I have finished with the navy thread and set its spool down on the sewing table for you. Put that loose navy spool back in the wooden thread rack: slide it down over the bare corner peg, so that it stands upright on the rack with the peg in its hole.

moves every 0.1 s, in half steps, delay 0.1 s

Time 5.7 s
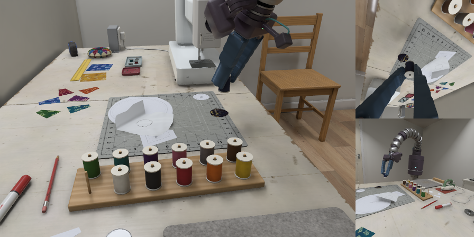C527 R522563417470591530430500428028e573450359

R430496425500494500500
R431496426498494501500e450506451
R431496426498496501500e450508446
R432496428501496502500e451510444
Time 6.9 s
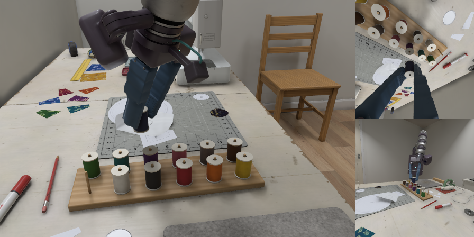C527 R476563370468591527438501422028e543454324

R430494429
R436498431501498502500
R438500436
R457508456
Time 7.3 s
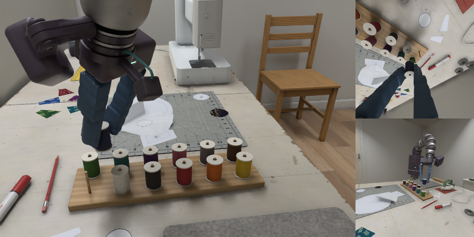C527 R461563354467591526439501421028e534461312

R480518476
R494510492
hold
hold
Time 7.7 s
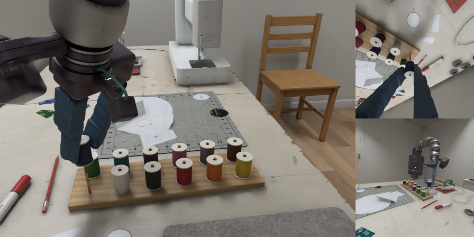C527 R456566350466590526439500421028e531468306

R504496500
hold
R505496502
R506496504
hold
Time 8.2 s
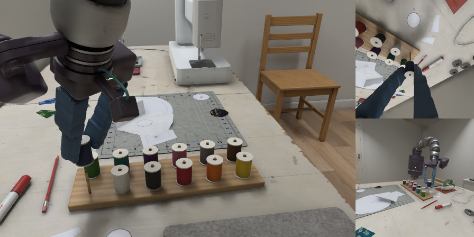C527 R456566350466590526439500420028e531468307

hold
R501504497500502500500
R498512496500506500500
R499516498
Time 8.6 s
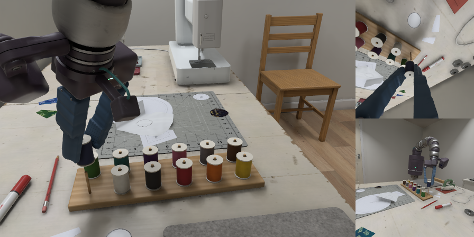C527 R456566350466591526439500421028e531468307

R498514501501502502500
R500512500501502502500
R503516501
R503524501501500502500e499524507
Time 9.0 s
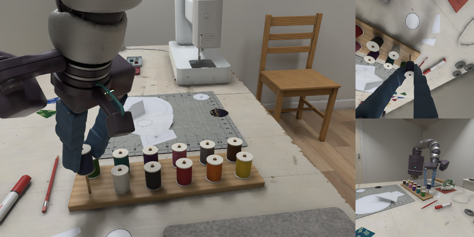C527 R456571349468591527437500423028e531474306

R503532501e499530512
R504534500e501532511
R504532500e502530513
R502524499e500528513
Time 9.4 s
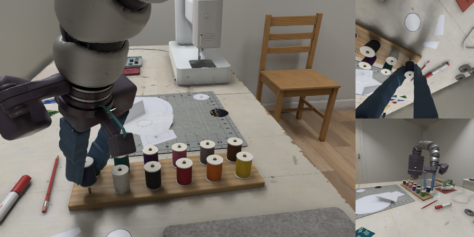C527 R456579349467590528437501423028e531481307

R502516499e500526509
R504506498
hold
hold
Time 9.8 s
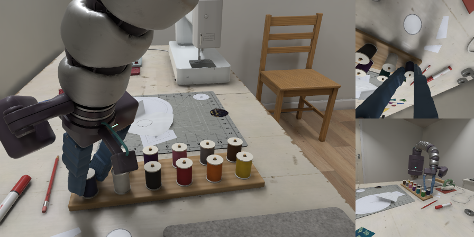C527 R455583349467590527437500423028e531484308

hold
R503496501500500500510
R503496501500500500507
hold
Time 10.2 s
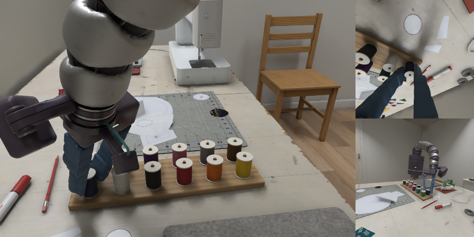C527 R456583349467590527437500423029e531484308

hold
hold
R502492499
R499486498
R500472500
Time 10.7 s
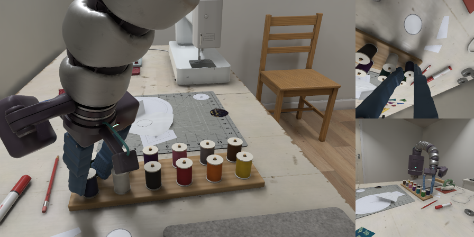C527 R456582349467590527437500423035e531483308

R503458501
R504444500
R502436499
R506432495
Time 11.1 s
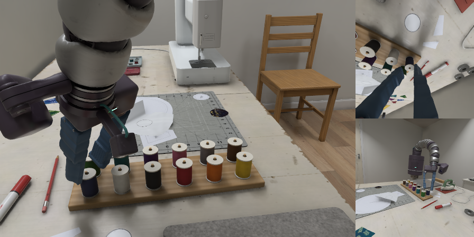C527 R456575349466590527437500423035e530474308

R514432489499500498512
R528432480
R542438473501502497520
R546442467
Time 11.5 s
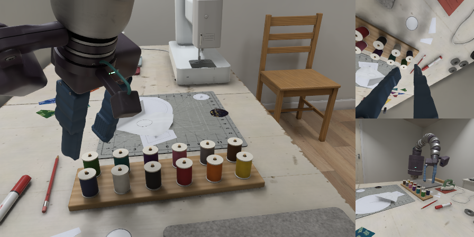C527 R459561346466590527437499422047e532457307

R546450467500500496513
R539462475
R529476486
R515484495
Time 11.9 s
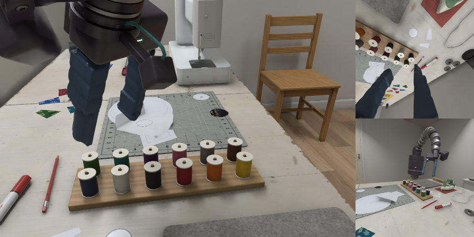C527 R467551339465590528437500422070e538441303

hold
hold
R503498501
hold
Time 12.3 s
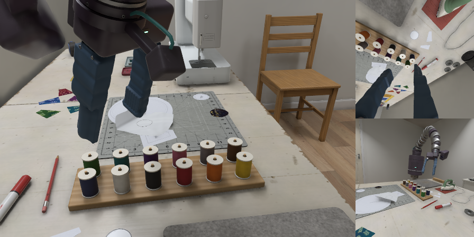C527 R469549338467590528437501422070e538439303

hold
hold
hold
hold
